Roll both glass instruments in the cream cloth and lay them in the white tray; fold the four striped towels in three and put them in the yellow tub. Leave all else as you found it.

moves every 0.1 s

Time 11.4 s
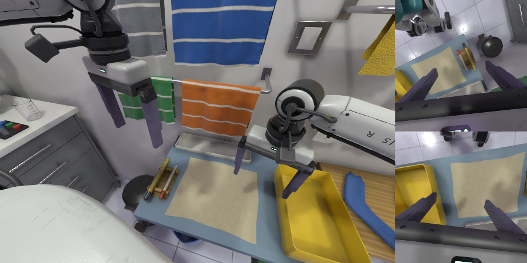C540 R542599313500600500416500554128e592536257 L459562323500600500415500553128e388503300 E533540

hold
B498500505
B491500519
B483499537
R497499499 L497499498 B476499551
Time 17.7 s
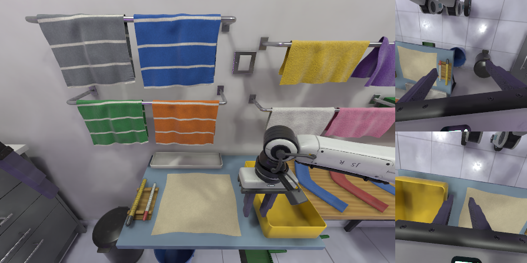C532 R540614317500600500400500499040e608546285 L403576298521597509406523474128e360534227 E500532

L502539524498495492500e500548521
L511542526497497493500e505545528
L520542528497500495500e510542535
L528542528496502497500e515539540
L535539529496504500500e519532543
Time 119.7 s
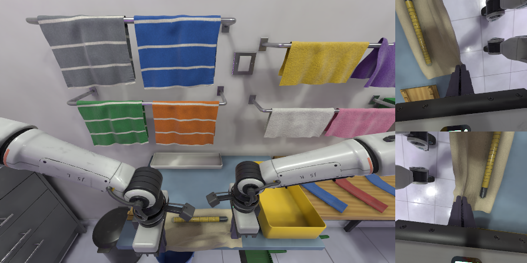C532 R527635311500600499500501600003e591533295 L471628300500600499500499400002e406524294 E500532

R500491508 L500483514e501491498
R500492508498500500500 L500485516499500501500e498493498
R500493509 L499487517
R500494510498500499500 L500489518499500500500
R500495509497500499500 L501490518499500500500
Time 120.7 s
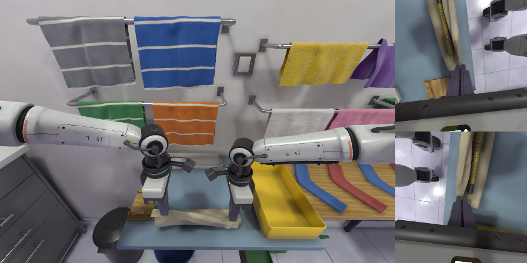C532 R527630322500599489500511599003e588533297 L471617320500600494500494400002e408522294 E500532

R500500510497500500500 L501500521498500500500
R500501510497500500500 L500503521498500500500
R500502510496500500500 L500505522498500500500
R500503509496500500500 L500507521
R500504509496500500500 L501508520499500500500
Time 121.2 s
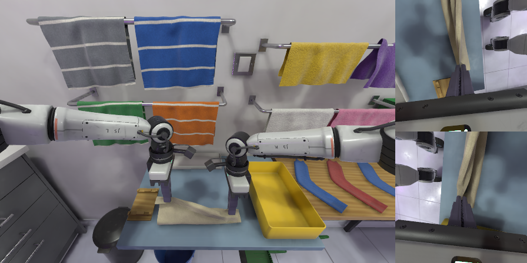C532 R527630327500598482500518598003e584537299 L471619332500599490500490401002e413527297 E500532

R500505508496500500500 L501509519498500500500
R500505508496500500500 L500510518498500500500
R500505507496500500500 L500513517498500500500
R500506506495500500500 L500515516498500500500
R501507506495500500500 L500517514498500500500
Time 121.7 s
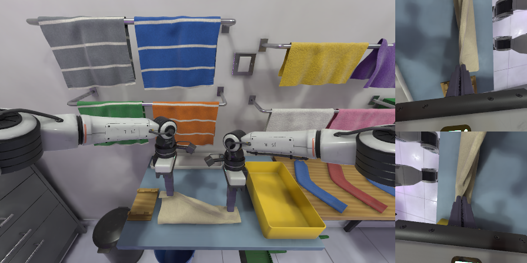C532 R527633331500596474500526596003e578542301 L471625341500599485500485401002e421535301 E500532

R500507506495500500500 L500518512498500500500
R500506506496500500500 L500518509498500500500
R500506506496500500500 L500519507498500500500
R500504506496500500500 L500519506498500500500
R500504506497500500500 L500518505
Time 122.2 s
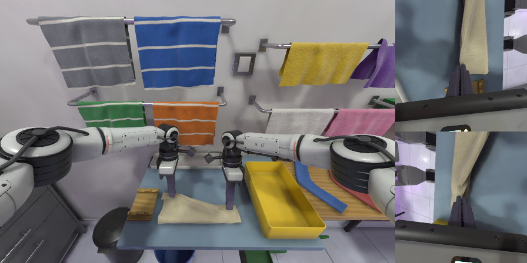C532 R527636334500594465500535594003e570547302 L471635346500598481500481402002e429544302 E500532

R500503505498500500500 L500515503499500501500
R499502503498500500500 L500511501
L500506500499500500500
hold
hold
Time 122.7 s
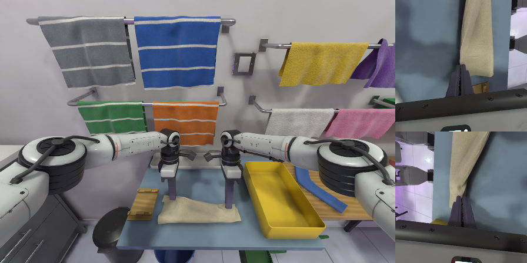C532 R526637336500593462500538593003e567550303 L471640347500598479500479402002e432549302 E500532

hold
hold
hold
R501500501500500500527
R501500501501500500500
R500499501503499500500
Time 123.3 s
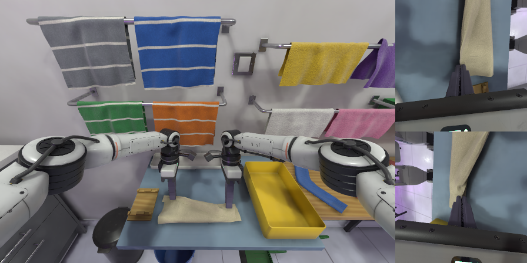C532 R527637336500593464500536593006e567549303 L471640347500598479500479402002e432549302 E500532

R500498501504499499500
R500497501505500499500
R500496501505501500500
R500494501505500500500
R500493501505500500500e509488499
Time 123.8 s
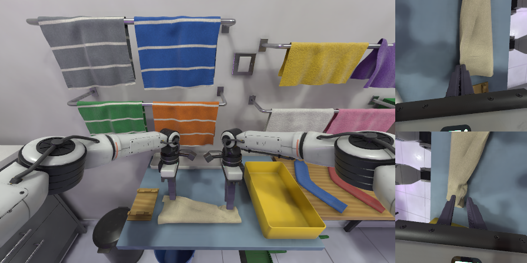C532 R527635337501596473500527596030e572545302 L471640347500598479500479402002e432549302 E500532

R500494501504500500500e506488500
R500495500
R500497500
hold
hold
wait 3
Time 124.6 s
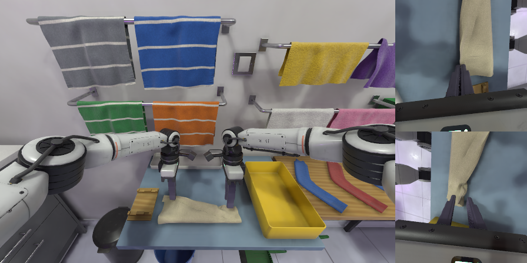C532 R527633337501597475500525597030e574541302 L471640347500598479500479402002e432549302 E500532

R500500500501500500500
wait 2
R500500500
hold
R500500499500500500471
R499500498501500500500
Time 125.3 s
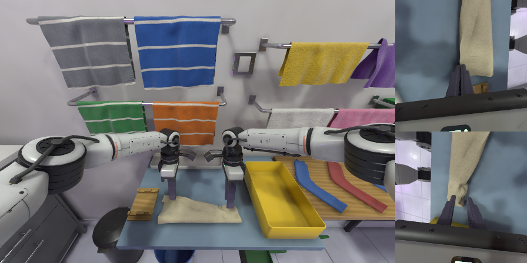C532 R527633337501597476500524597030e575541302 L471640347500598479500479402002e432549302 E500532

R498500497503500500500
R498500496505500500500
R498500494506500500500
R498501493507500501500
R497501492507500501500
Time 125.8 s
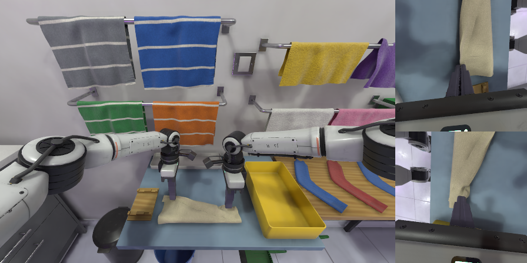C532 R526633334500599487500513599000e579538300 L471640347500598479500479402002e432549302 E500532

R497500492507500500500
R498501491507500500500
R499501491507500500500
R499502490506500501500
R499506489
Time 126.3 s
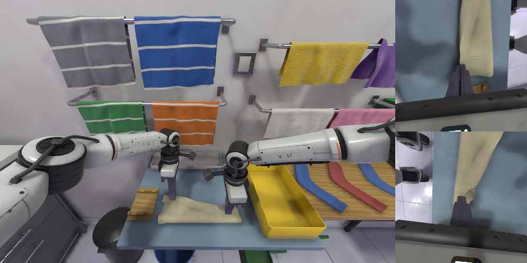C532 R525634328500600499499501600000e585533298 L471640347500598479500479402002e432549302 E500532

R500510490501500500500
R500510494
R500508498
hold
R500502500
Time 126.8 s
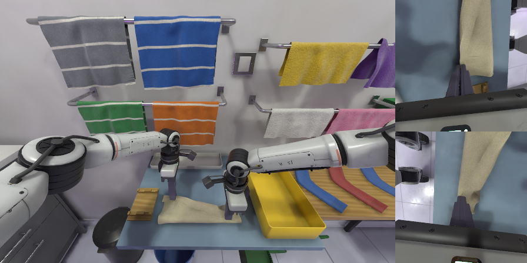C532 R525638326500600500500500600000e585535299 L471640347500598479500479402002e432549302 E500532

hold
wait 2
R500500502
R500500505
R500500508
R500501510
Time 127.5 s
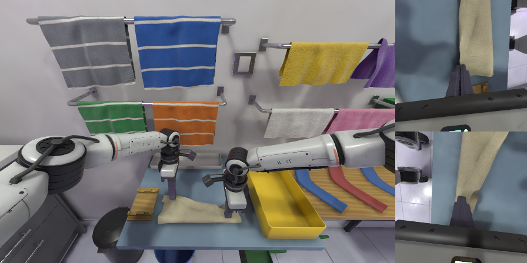C532 R525638328500600500500500600000e584536299 L471640347500598479500479402002e432549302 E500532

R500502511
R500502512
R500503512
R500504512
R500505512
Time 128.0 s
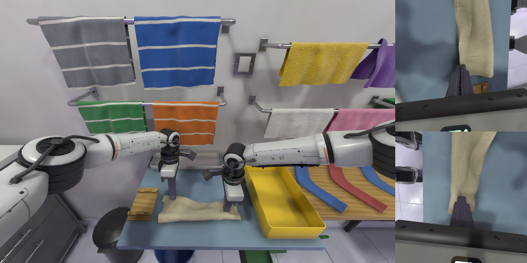C532 R524639335500600499499501600000e582538300 L471640347500598479500479402002e432549302 E500532

R501506512
R501508512
R500506512
R500504512
R500503512
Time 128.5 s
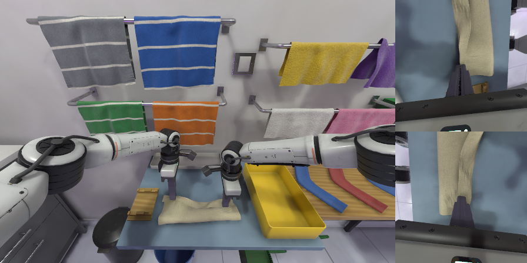C532 R525642340500600499499501600000e578541301 L471640347500598479500479402002e432548302 E500532

R500503512
R500503512
R500501513
R500500513
R500501512
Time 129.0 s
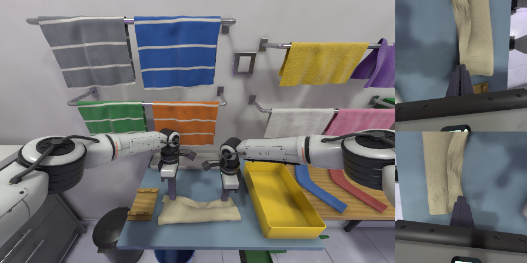C532 R525643348500600499500501600000e575544302 L471640347500598479500479402002e432548302 E500532

R500501512
R500500512
R500500511
R500500509
R500500506
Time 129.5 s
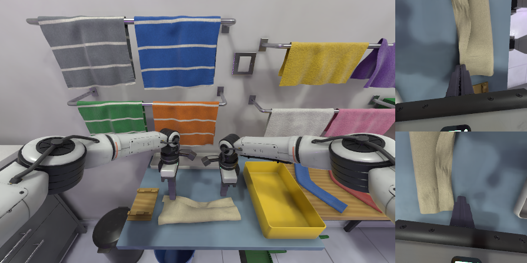C532 R524643354500600499499501600000e571547302 L471640347500598479500479402002e432549302 E500532

R500500503
hold
hold
R500497501501500500540 L500501503501500500520
R500495501 L500501505
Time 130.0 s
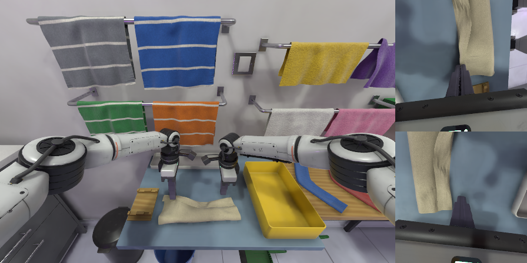C532 R524642355500600500500500600000e570546302 L471640348500598480500480402002e432549302 E500532

L500501503
R501499500 L500501502
R501496500 L500502504502499500500
R501492500 L501503506505499500500
R501491500 L500503508506500500500e496492500
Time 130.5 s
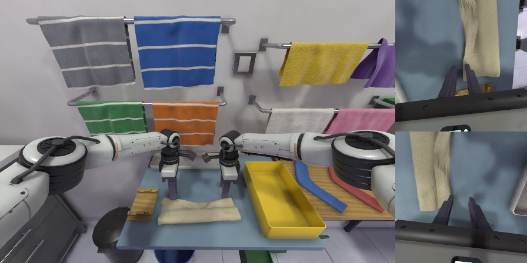C532 R525640355500600500499500600040e571545302 L471641349500599483501483401022e432549302 E500532

R502491500 L500503509506500500500e496492499
R502492499 L501502512507500499500e496498501
R502492498 L500501514507500500500e497499500
R502492497 L500501514506500500500e500500500
R503492495 L501501513506500500518e499498499
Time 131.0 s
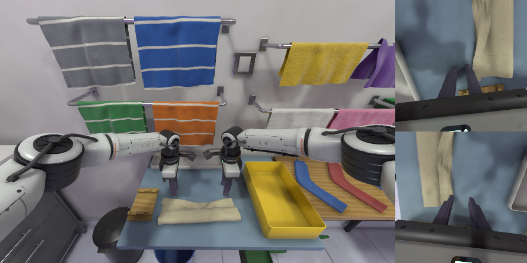C532 R526635354500600501499499600040e574542302 L471642357500600496501496400022e431547302 E500532

R503493495 L500500509505500500500
R502494495 L500497504503500500500
R502495496 L500493501
R503496497 L499489499
R502497496 L499485498
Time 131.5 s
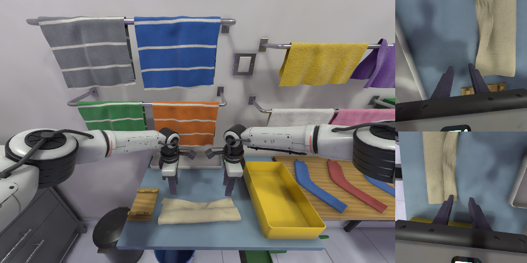C532 R527633351500600501500499600040e577539301 L471639358500600500501500400040e429545302 E500532

R501497496 L500484498
R501498498 L501486497
R501499499 L500489497
L500494498
hold
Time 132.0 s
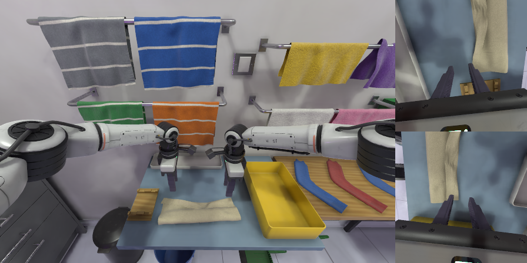C532 R528632350500600500499500600040e578538301 L471633357500600500501500400040e427540302 E500532

R500500500
L500500500
R500500499500500500538 L500500499500500500538
R498500497500500501500 L502499497500500499500
R496500495500500502500 L505499494500500498500
R493499493500499503500e505497498 L507498490500499496500
R491499491500499505500e506495498 L508498486500499495500
